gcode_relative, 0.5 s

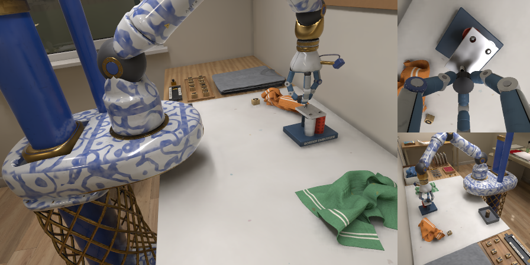R 567 94 125, -1 0 -100, -98 -21 1, 25, tips 0 -21 146, 17 9 146, -19 10 146. Base. Camera 184 -614 463, 4 87 -49, 98 -12 -13

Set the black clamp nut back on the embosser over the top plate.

G91 G1 X7.5 Y-5.4 Z0.2 A0.5 B0.1 C8.4 S10.9
